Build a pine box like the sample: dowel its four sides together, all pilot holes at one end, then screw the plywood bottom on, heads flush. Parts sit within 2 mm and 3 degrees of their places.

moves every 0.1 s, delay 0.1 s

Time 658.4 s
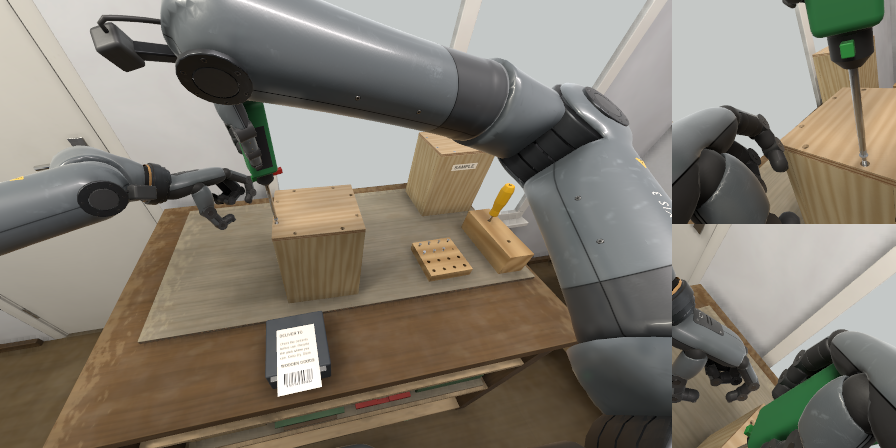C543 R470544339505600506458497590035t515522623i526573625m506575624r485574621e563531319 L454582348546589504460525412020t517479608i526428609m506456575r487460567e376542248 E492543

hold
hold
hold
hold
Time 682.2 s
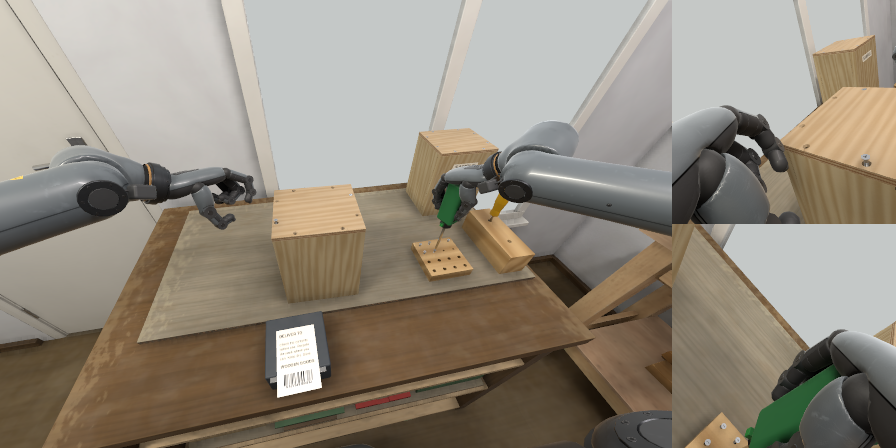C543 R569594365503600503458499591035t512521623i526571625m506575624r485575621e624536265 L454582348546589504460525412020t517479608i526428609m506456575r487460567e376542247 E492543

R500505499
R500506499
R500507500
R500505500
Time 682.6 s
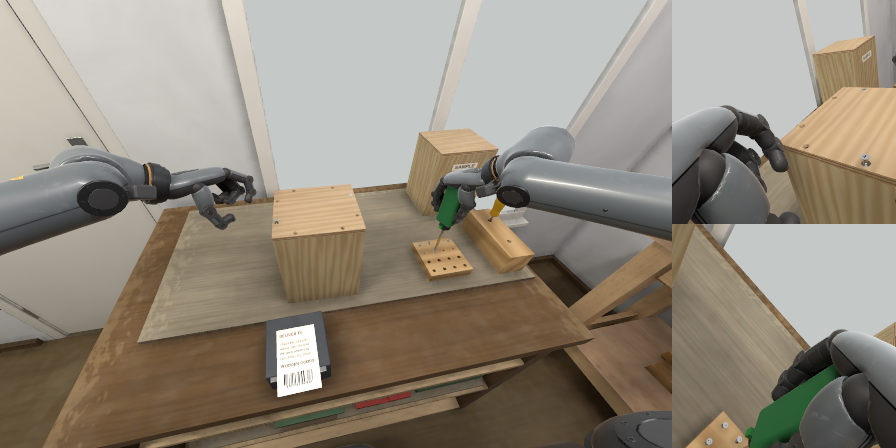C543 R569596365503600504458498591035t512521623i526571624m506575624r485575621e624537265 L454582348546589504460525412020t517479608i526428609m506456575r487460567e376542247 E492543

hold
hold
R501498499
R501489499
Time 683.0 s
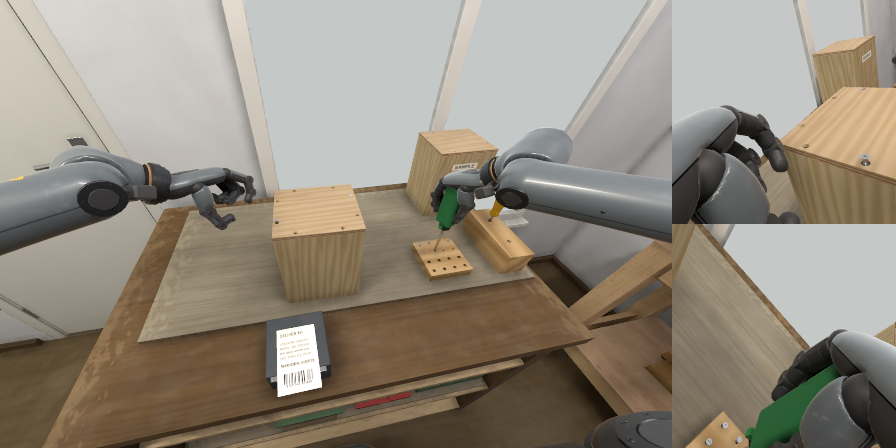C543 R569596366503600504458498591035t512521623i526571624m506575624r485575621e624537265 L454582348546589504460525412020t517479608i526428609m506456575r487460567e376542248 E492543

R500478500
R499469500
R498459499
R498452500
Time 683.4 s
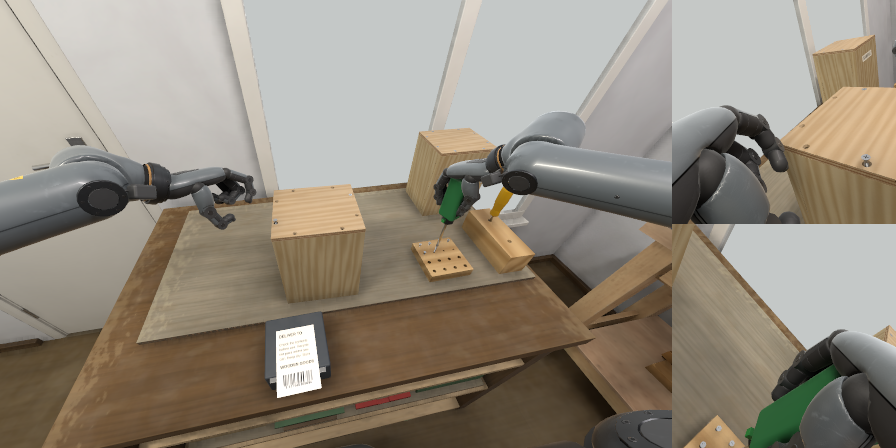C543 R569588365503600503458498591035t512521623i526571624m506575624r485575621e623534264 L454582348546589504459525412020t517479608i526428609m506456575r487460567e376542247 E492543

R495448500
R490449500
R488449500
R487450500e496508522
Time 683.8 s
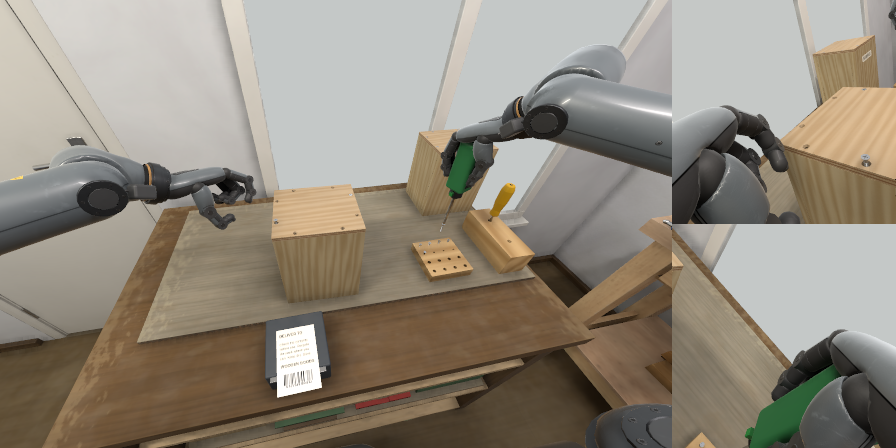C543 R566567365503600503459498591035t512521623i526571624m506575624r485575621e623534266 L454582348546589504460525412020t517479608i526428609m506456575r487460567e376542247 E492543

R487449500e494509526
R486449500e490508531
R483454500
R478460500
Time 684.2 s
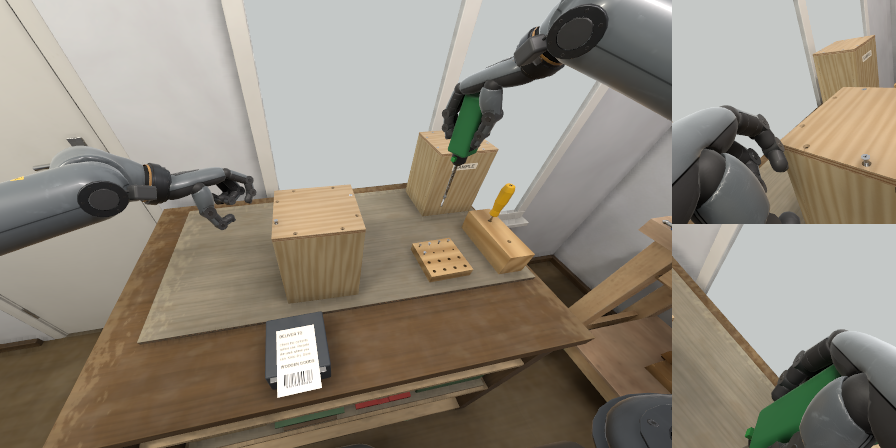C543 R561546365503600503459498591035t512521623i526571624m506575624r485575621e620538277 L454582348546589504460525412020t517479608i526428609m506456575r487460567e376542247 E492543

R471471500
R464480500
R457489500
R451496500
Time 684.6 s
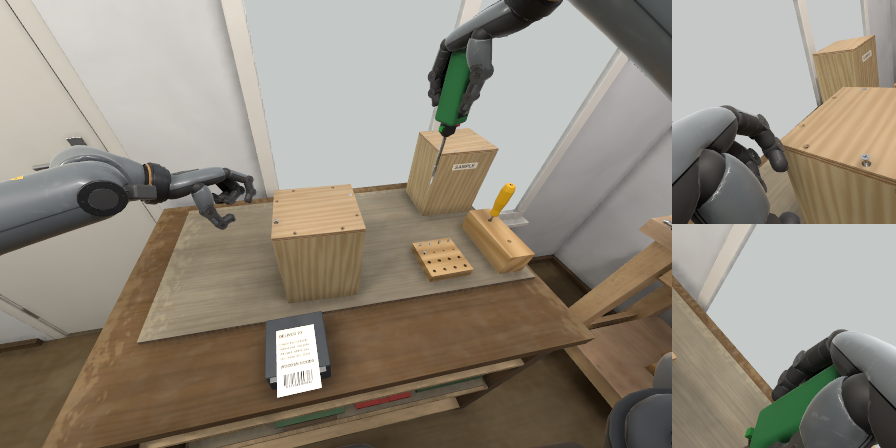C543 R549533365503600503459499591035t512521623i526571624m506575624r485575621e612538291 L454582348546589504460525412020t517479608i526428609m506456575r487460567e376542247 E492543

R449499500
R448499500
R448499500
R449499500
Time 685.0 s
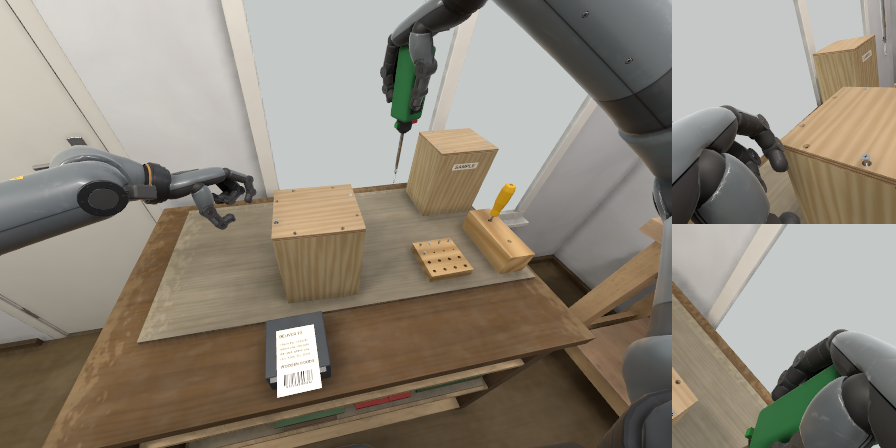C543 R528532365503600503459499591035t512521623i526571624m506575624r485575621e600537303 L454582348546589504460525412020t517479608i526428609m506456575r487460567e376542247 E492543

R449499500t507546479r501492498e467492519
R449499500
R448499500
R448499500
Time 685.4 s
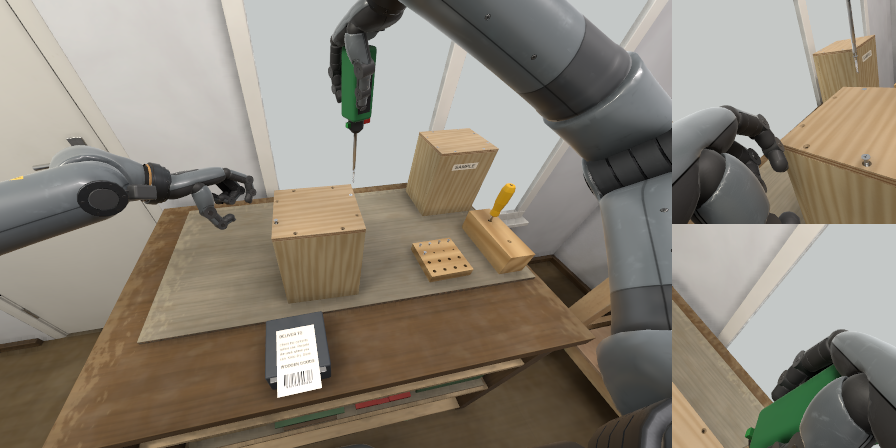C543 R506532366503600502459499591035t511521623i526571624m506575624r485575621e585534312 L454582348546589504459525412020t517479608i526428609m506456575r487460567e376542247 E492543

R449499500
R452499500
R460501500
R470504500
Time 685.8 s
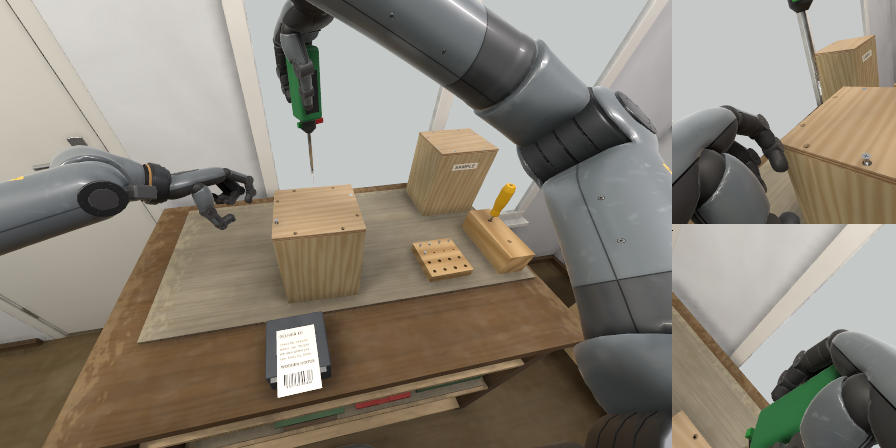C543 R484533366503600502459499591035t511521623i526571624m506575624r485575621e567531317 L454582348546589504460525412020t517479608i526428609m506456575r487460567e376542247 E492543

R484507500
R495510500
R501506500
R502501499
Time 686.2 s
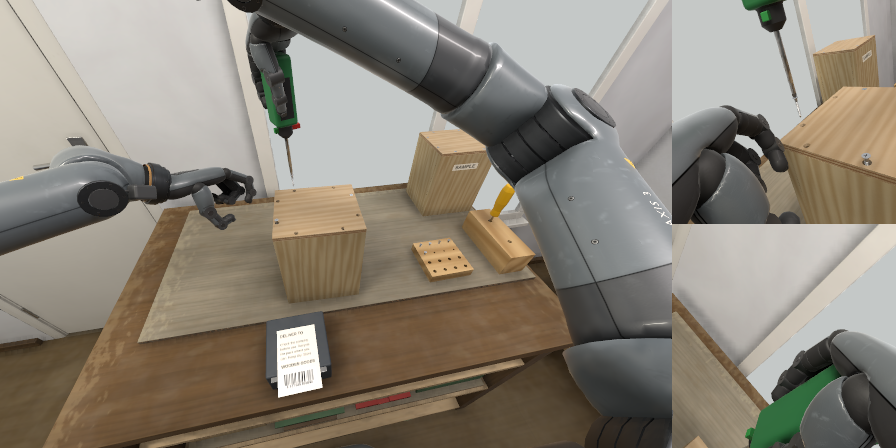C543 R475536367503600503459499591035t511521623i526571624m506575624r485575621e561532319 L454582348546589504460525412020t517479608i526428609m506456575r487460567e376542247 E492543

hold
hold
hold
hold
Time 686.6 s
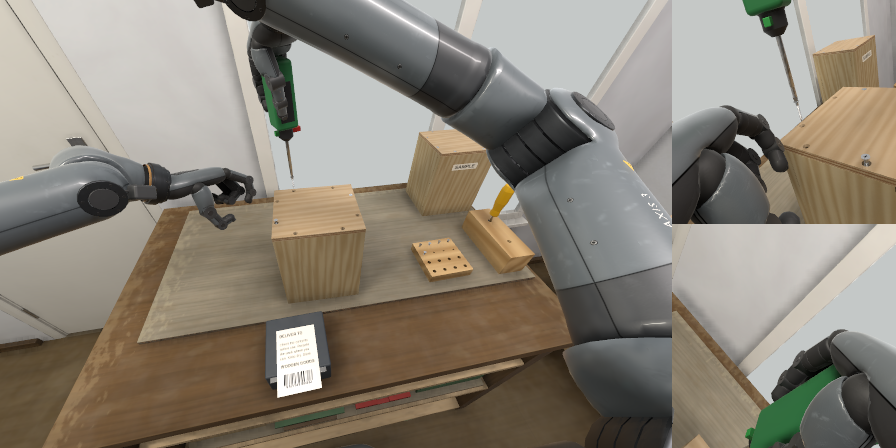C543 R475537366503600503459498591035t511521623i526571624m506575624r485575621e561532319 L454582348546589504460525412020t517479608i526428609m506456575r487460567e376542247 E492543

R501501500501500500500
R501503500
R500503500501500500500
R500503500e505500499
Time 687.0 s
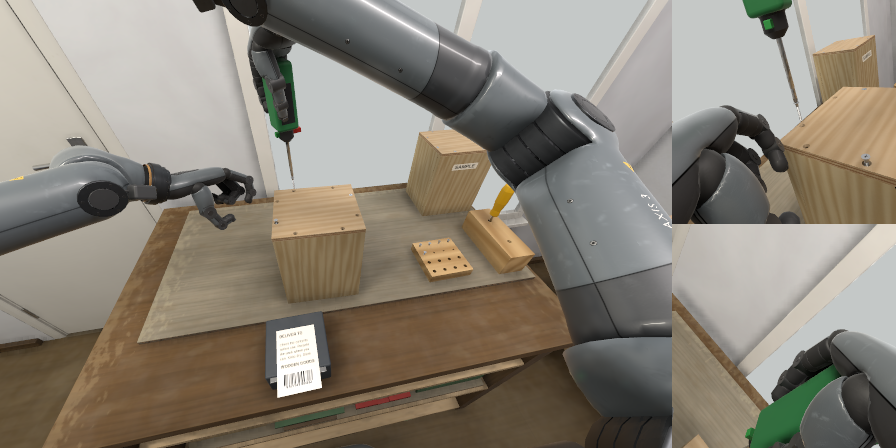C543 R475537367503600504459498591035t511521623i526571624m506575624r485575621e561533319 L454582348546589504460525412020t517479608i526428609m506456575r487460567e376542247 E492543

R500506499
R500507499
R501508499
R501510500r501493499
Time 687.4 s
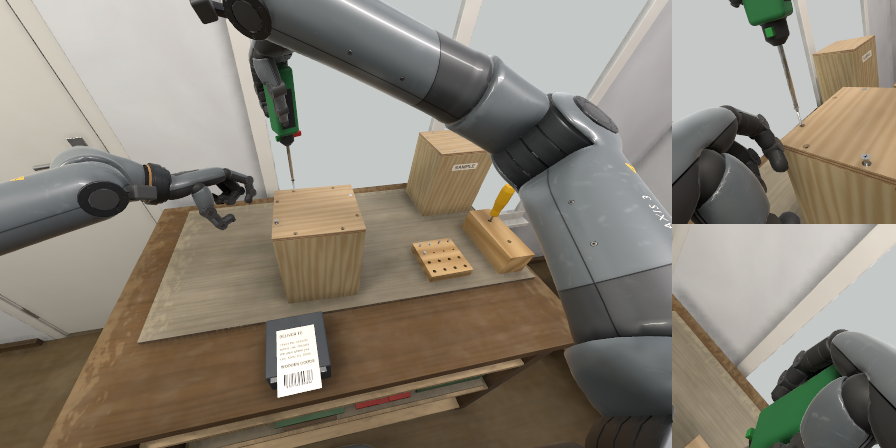C543 R475539367502600505459497591035t511521623i526571624m506575624r485575621e563534319 L454582348546589504460525412020t517479608i526428609m506456575r487460567e376542247 E492543

R500511502
hold
hold
Rt512547480
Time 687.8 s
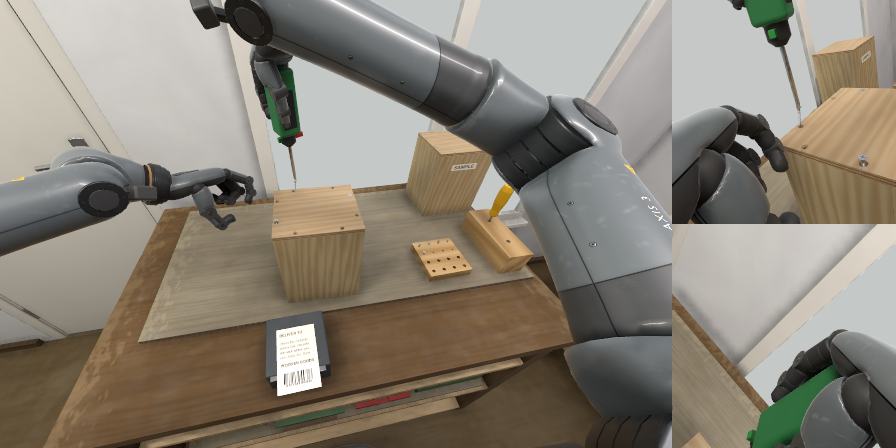C543 R475540367503600506459496591035t509521622i526570624m506574624r485575621e563534320 L454582348546589504459525412020t517479608i526428609m506456575r487460567e376542248 E492543

hold
hold
hold
hold
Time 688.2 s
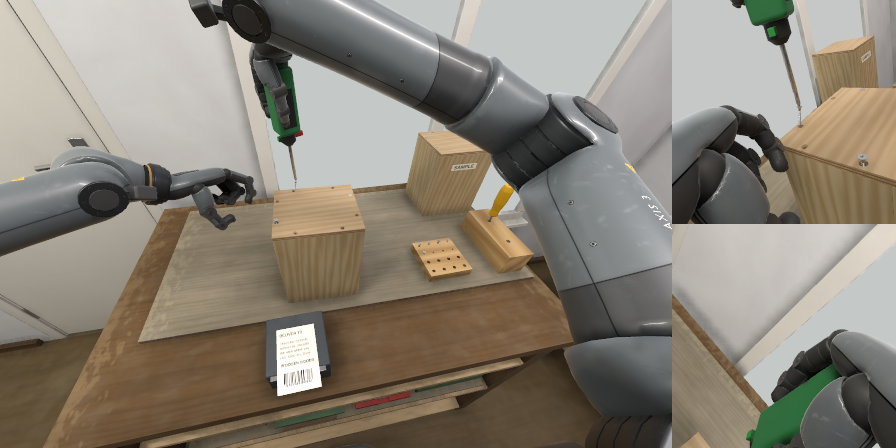C543 R475539367503600506459496591035t511520623i526570624m506574624r485575621e562534320 L454582348546589504459525412020t517479608i526428609m506456575r487460567e376542248 E492543

hold
hold
hold
hold
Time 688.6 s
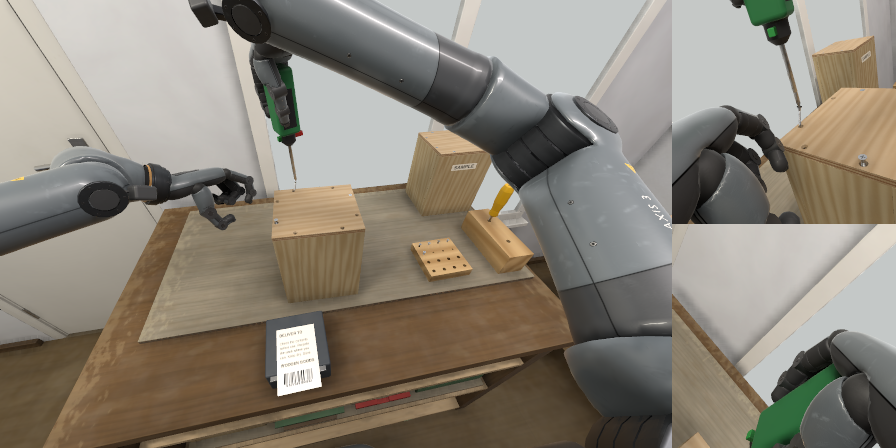C543 R475539367503600506459496591035t511520623i526570624m506574624r485575621e562534320 L454582348546589504459525412020t517479608i526428609m506456575r487460567e376542248 E492543

hold
hold
hold
hold
